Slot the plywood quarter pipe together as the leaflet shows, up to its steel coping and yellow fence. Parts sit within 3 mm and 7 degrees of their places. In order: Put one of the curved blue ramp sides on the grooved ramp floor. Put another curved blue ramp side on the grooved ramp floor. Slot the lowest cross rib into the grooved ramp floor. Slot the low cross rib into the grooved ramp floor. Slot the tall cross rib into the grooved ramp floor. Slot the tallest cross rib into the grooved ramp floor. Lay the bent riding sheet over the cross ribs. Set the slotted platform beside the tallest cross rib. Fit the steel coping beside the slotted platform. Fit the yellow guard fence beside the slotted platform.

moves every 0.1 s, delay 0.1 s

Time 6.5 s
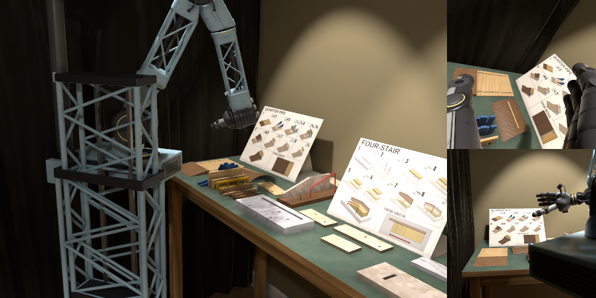C514 R511588744492519598590459515152t500408676i530590678m500590678r470590678e478467655

hold
Ri500503499r500503499
Ri500513494r500513494
Ri500520490r500520490
Ri500528482r500528482
Ri500522485r500522485
Ri500515489r500515489
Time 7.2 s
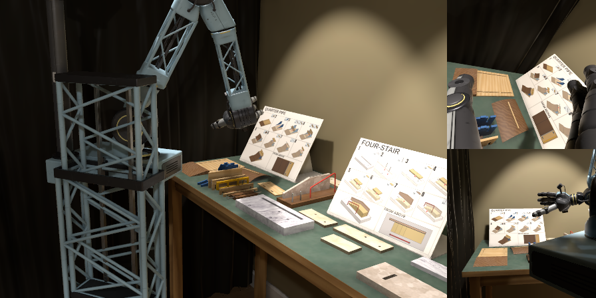C514 R511588744492519598590459515152t500408676i530609669m500590678r470609669e478467655

Ri500507494r500507494
hold
Ri500501499r500501499
R499500501499500500500t500504500m500497500
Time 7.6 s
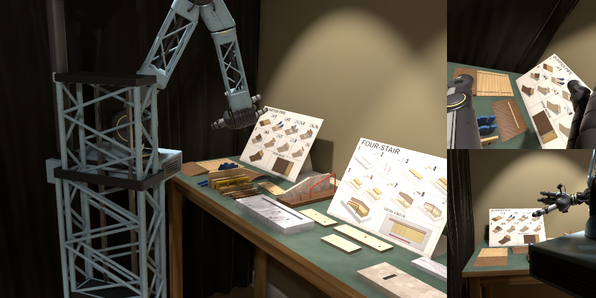C514 R511588744492519598590459515152t500407676i530622660m500590678r470622660e478467655

R496500502497499501500t500507500m500493500
R493502503494499502500t500510500m500490500
R491505504490498502500t500511500m500489500
R492510505485497503500t500510499m500490499
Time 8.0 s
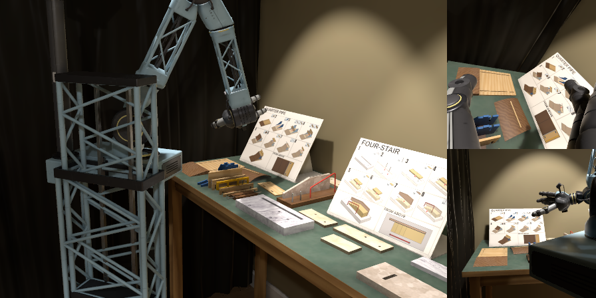C514 R510589744491523597590461518146t500414676i530623659m500583679r470623659e475466656

R494516504482497503500t500508499m500490499
R497522502481497502500t500506499m500490499
R500524501481497502500t500506500m500489500
R501525501480497502500t500507500m500494500
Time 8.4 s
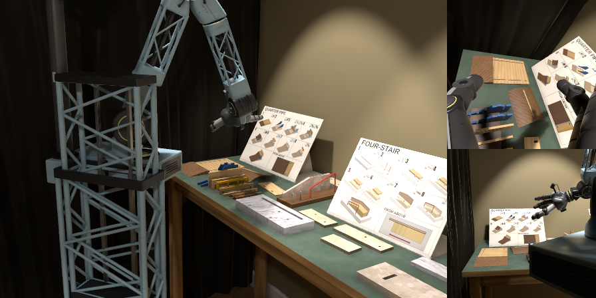C514 R507596746486544589591470529122t500425676i530623659m500570678r470623659e468463660

R500525501480497502500t500508500m500494500
R500525501480496502500t500509500m500496500
R500525501480496502500t500504500m500498500
R500526501480497502500t500503501i500500499m500488501r500500499
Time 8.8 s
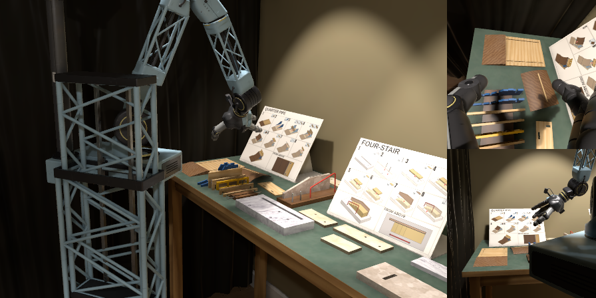C514 R508607746480565573590483540106t500432676i530623659m500562678r470623659e468463665

R500526501480497501500t500498500i500502498m500499500r500502498
R500526502480497501500t500501500
R501526502480497501500m500502500
R500526502480497502500t500505500i500505496m500502500r500505496
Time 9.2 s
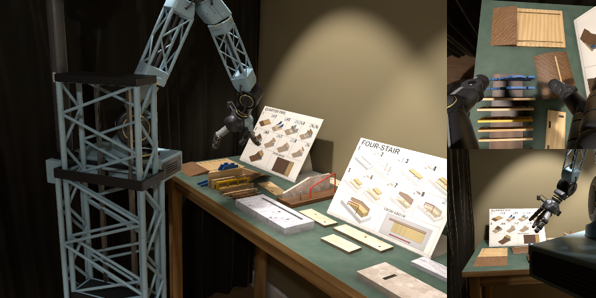C514 R508618746475582552589498546101t500433676i530621660m500558678r470621660e471465672

R500526501480496502500
R500525501481496501500i500503497r500503497
R500523501482497501500i500501499r500501499
R500518501486498501500
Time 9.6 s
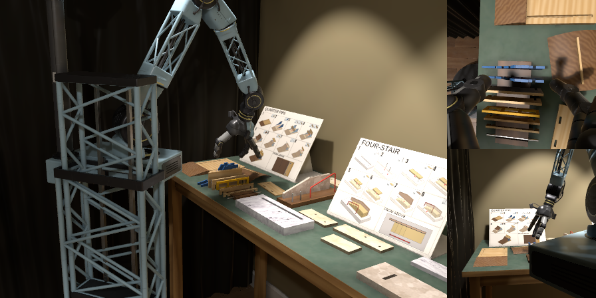C514 R508629747470592527586514549098t500437676i530625657m500559678r470625657e477470686

R500513501490498501500
R500507500494499500500
hold
hold
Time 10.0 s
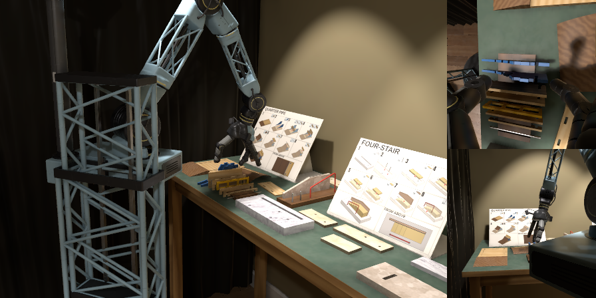C514 R508635747468594512585523548098t500438676i530625657m500559678r470625657e479475695

hold
hold
hold
R500504500
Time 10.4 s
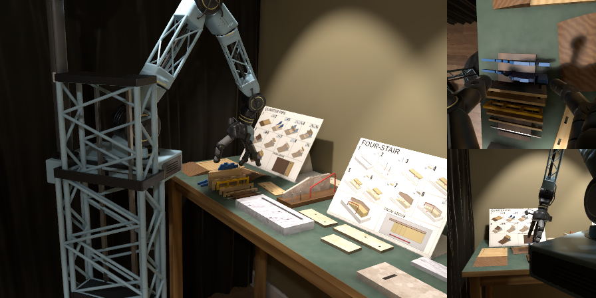C514 R508635747469594512585522548098t500438676i530625657m500559678r470625657e479475696

R501509501
R501515503
R502519504501500499500
R502519503
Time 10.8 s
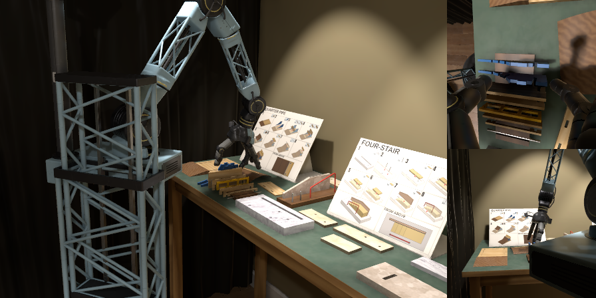C514 R508640748469594512585522548098t500438676i530625657m500559678r470625657e481476697

R501516501
R500511500
R500507500
hold
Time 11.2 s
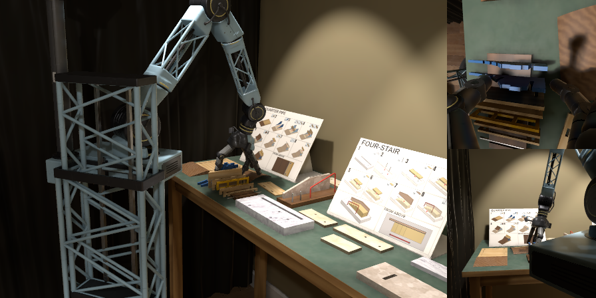C514 R509646748469594512585522548098t500438676i530625657m500559678r470625657e486480700

R500500500
Rt500501500m500498500
Rt500505500m500495500
Rt500508500m500491500
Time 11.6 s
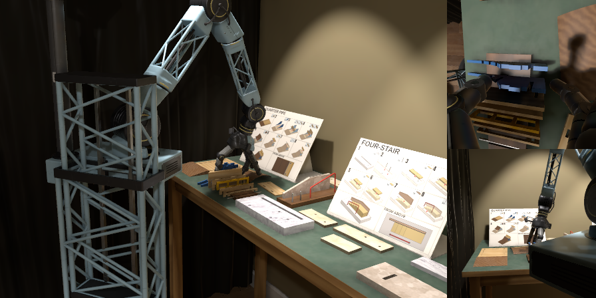C514 R509646748469594512585521548097t500438676i530625657m500559678r470625657e486480700

Rt500511500m500489500
Rm500489500
Rt500507500m500495500
Rt500497500m500496500
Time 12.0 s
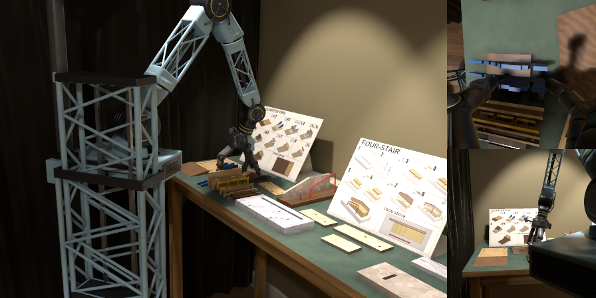C514 R509646748469594512585521548079t500447676i530625657m500549678r470625657e486480700

Rt500500499i500497503m500491499r500497503
Rt500504499i500493506m500486498r500493506
Rt500508499i500493506m500486498r500493506
Rt500511499i500492506m500487498r500492506
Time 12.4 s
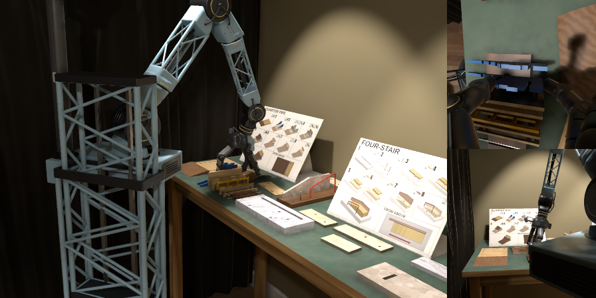C514 R509646748469594512585521548077t500445676i530621660m500545678r470621660e486480700

Ri500492506m500487499r500492506
Ri500492506m500486499r500492506
Ri500492505r500492505
Ri500492505r500492505
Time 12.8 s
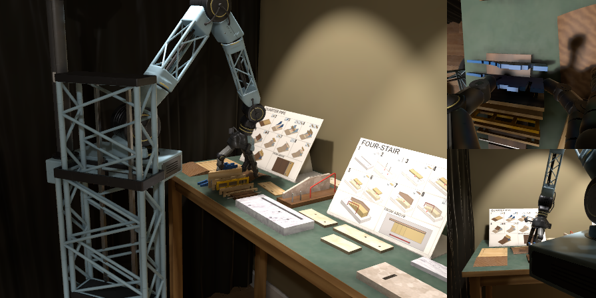C514 R509646748469594512585521548076t500446675i530612667m500545678r470612667e486480700

R500499500i500492505r500492505
R500498500i500492505r500492505
R500498500i500492504r500492504
R500498500
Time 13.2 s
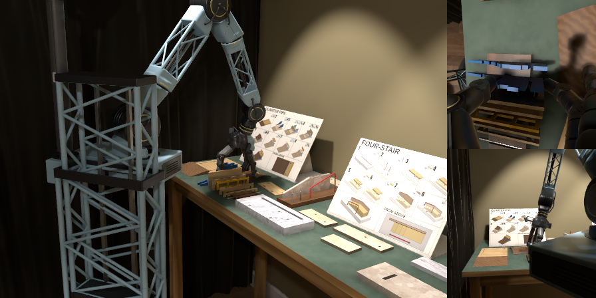C514 R509646748469594512585521548076t500446675i530602673m500545678r470602673e486480700

hold
R500498500i500496501r500496501
hold
hold
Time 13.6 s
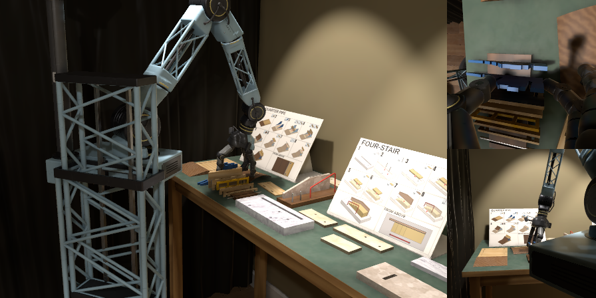C514 R509645748469594512585521548076t500446675i530596675m500545678r470596675e485480700

R500498500
R500495500
R500489500
R500484500
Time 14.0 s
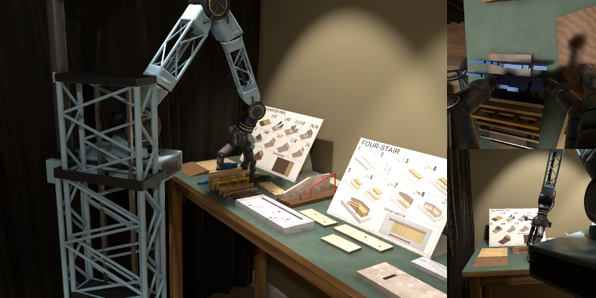C514 R509643748469594512585521548076t500446675i530594676m500545678r470594676e485479699

R500481500
R500483500
R500490500
R500496500500500500500
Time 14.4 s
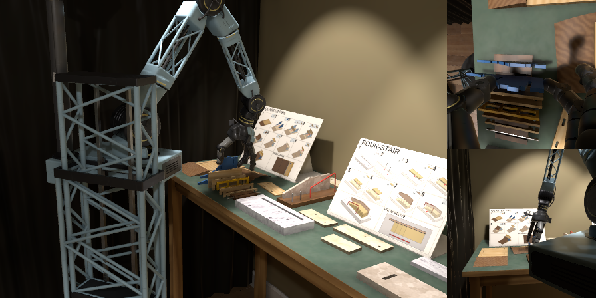C514 R509636748470594513585521548076t500446675i530594676m500545678r470594676e480476697

hold
hold
R500493500
R500485501501500501500
R499475504502500502500
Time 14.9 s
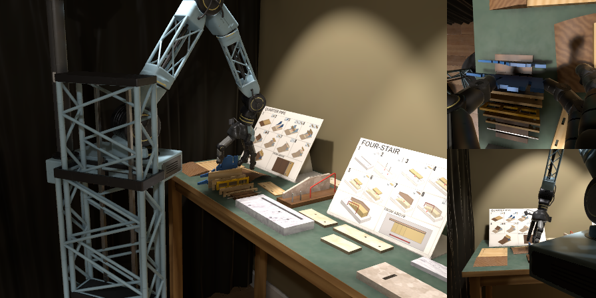C514 R509635748470594513585521548076t500446675i530594676m500545678r470594676e479475696

R499470510503500502500
R498474523504500503500
R497482536504500503500
R496492548504500504500
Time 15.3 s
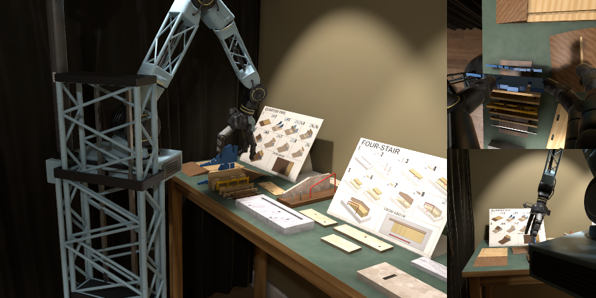C514 R508624753467593517585521549076t500446675i530594676m500545678r470594676e474471692

R496498554504500504500
R495500556504500503500
R495501557504501503500
R494501557504501503500
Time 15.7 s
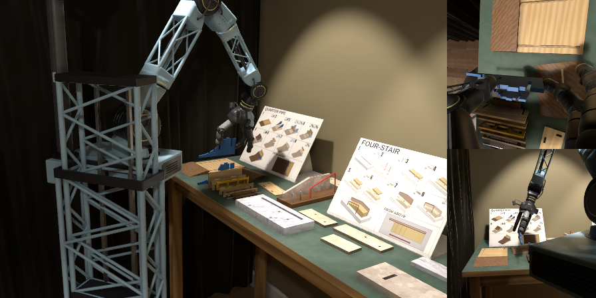C514 R507622774463590521584523550076t500446675i530594676m500545678r470594676e478476700

R495501557505500503500
R495500557505500503500
R495500557505501503500
R495501557505501503500
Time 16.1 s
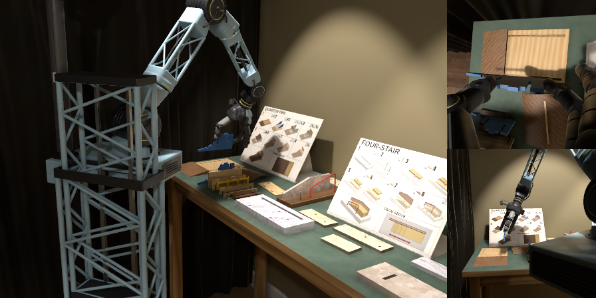C514 R505622798459587525583524551076t500446675i530594676m500545678r470594676e483483710

R495502555505501503500
R496505549505501503500
R496510541504501503500
R498518528504501502500
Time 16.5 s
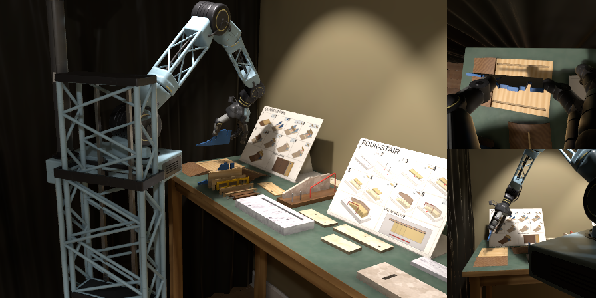C514 R502623820455584530582525552076t500446675i530594676m500545678r470594676e487493721

R499525515504501502500
R501529505
R501531500503500502500
R500530500503500502500
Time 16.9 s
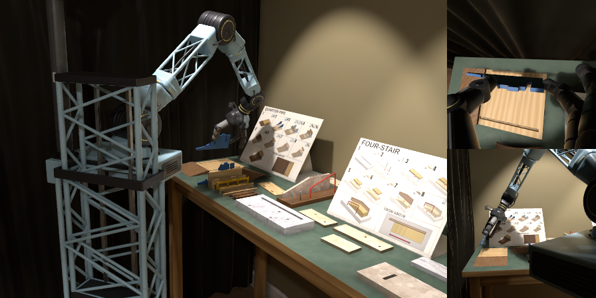C514 R502632828453581534581525553076t500446675i530594676m500545678r470594676e492501726

R500527499
R501520499502501501500
R499513499
R500506499
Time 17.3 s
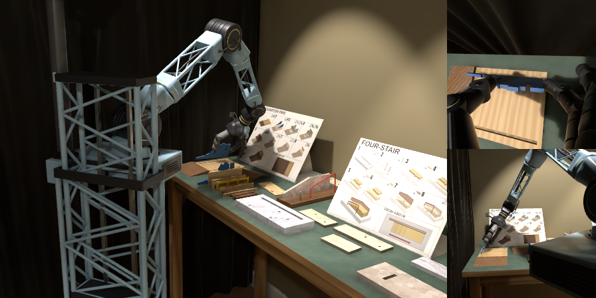C514 R502643829451579536581526553076t500446675i530594676m500545678r470594676e498508728

hold
hold
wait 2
R499501500t500510500m500485497r500502500
R498502500
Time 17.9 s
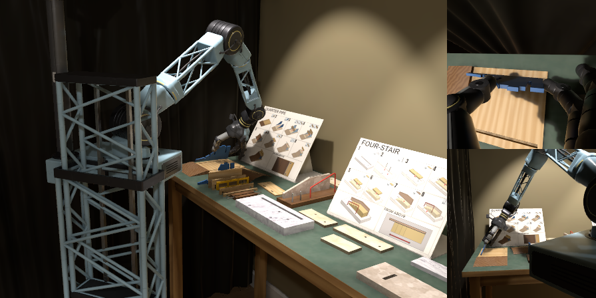C514 R502644828451579537581525553076t500446675i530594676m500545678r470593677e499509728

R497503500501500500500
R498503500
R500503498
R501502497500501499500
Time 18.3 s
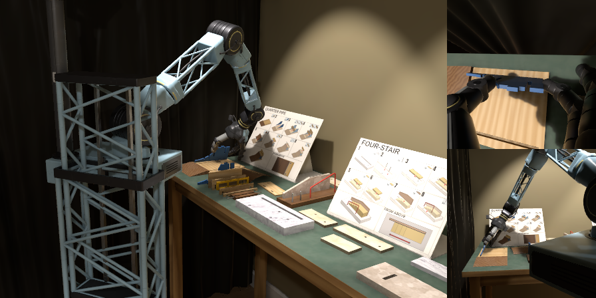C514 R501645828451578538581525553076t500446676i530594676m500545678r470594677e499509727

R501501498499501499500
R501499499497500498500
R500499502495500497500
R498499504493500496500
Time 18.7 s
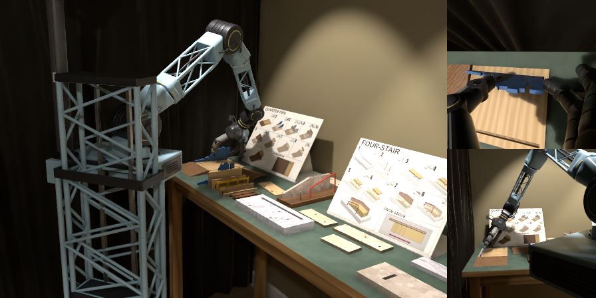C514 R501646827453580536582525552076t500446676i530594676m500545678r470594677e498509728

R498499504492500495500
R498499505491499495500
R498499506490499494500
R498499507489500493500
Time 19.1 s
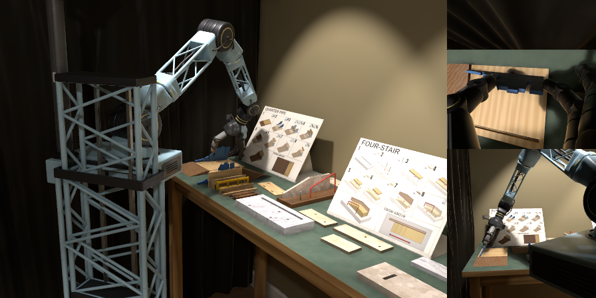C514 R501646829458587526583526550076t500446676i530594676m500545678r470594677e491507734

R497499507489500492500
R498499506490500493500
R498501504494500494500
R499502501498500495500
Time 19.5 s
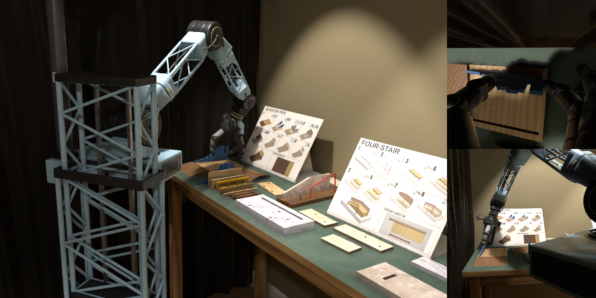C514 R500646832466593513585525546076t500445676i530594676m500544678r470594677e480508743

R499502499
R499503499501500498500
R499503500
hold
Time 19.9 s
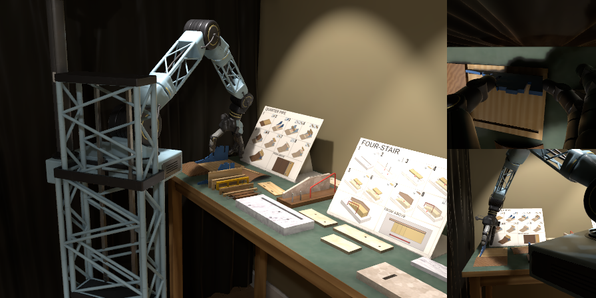C514 R499646831469594513586521546076t500445676i530594676m500544678r470594677e477507744

hold
hold
hold
R500503501499499500500
R500503502
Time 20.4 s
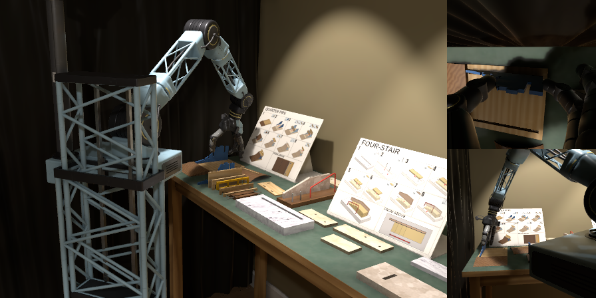C514 R499646831469594513586522546076t500445676i530594676m500544677r470594677e477507744

R500502503498499499500
R500502503497499499500
R501502503t500511499m500488498
R501502502499499499500
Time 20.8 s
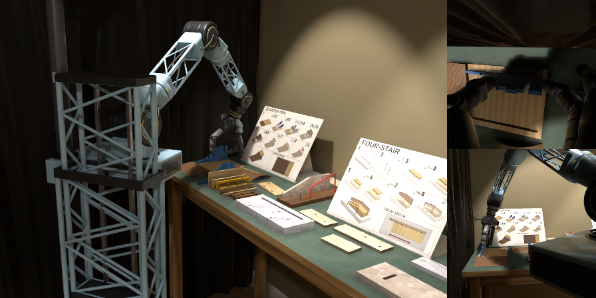C514 R499646833469595509586523546076t500444676i530594676m500543677r470594677e476508746

R500503500500500498500
R499503500501500497500
hold
R499501500501500499500
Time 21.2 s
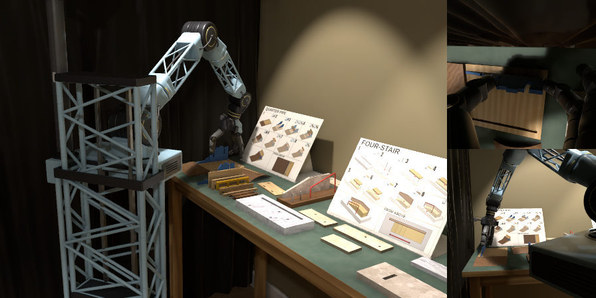C514 R499647833472596509586521547076t500445676i530594676m500544677r470594677e474508747

R500501500501500499500
hold
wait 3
R498501499
R496501498
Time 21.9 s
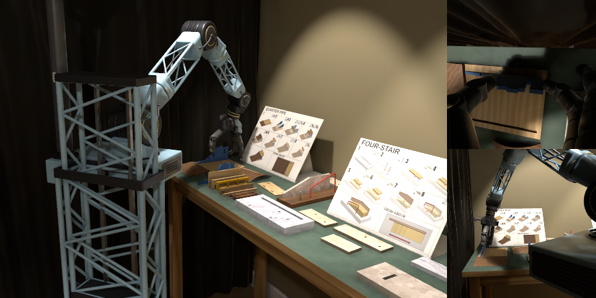C514 R499647833473596510586520547076t500445676i530594676m500544677r470594677e474508746

R493500496
R491500494
R490500494
R491499494
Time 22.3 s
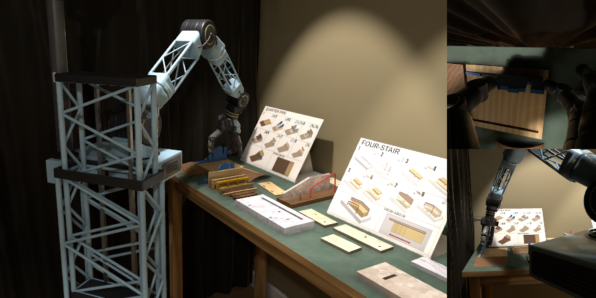C514 R497647831473596510586520547076t500446676i530594676m500545677r470594677e473506745

R492499496
R495499497
R497500498
hold
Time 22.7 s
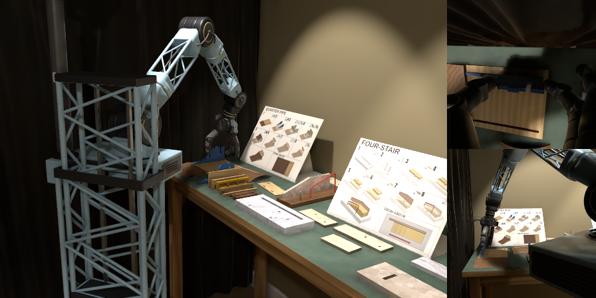C514 R494646830473596510586519547076t500446676i530594676m500545677r470594677e472504744

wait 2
Rt500505500m500493499
Rt500499500m500499500
Rm500501500
Rt500499500
Rt500499500m500501500
Rt500497500i500502499m500501500r500502499
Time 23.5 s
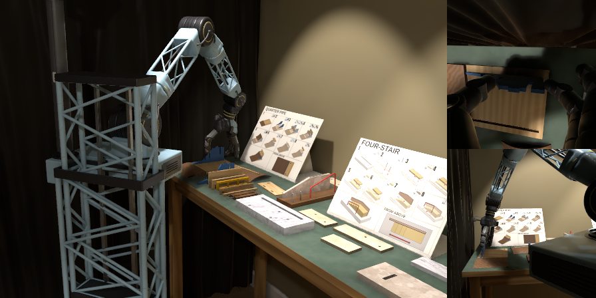C514 R494646829473596510586519547079t500445676i530594676m500548677r470594677e471504744

Rt500492501i500504498m500505500r500504498
Rt500485501i500514493m500512500r500516491
Rt500484500i500522488m500513500r500519489
Ri500520488m500512501r500519488
Ri500515489r500515490
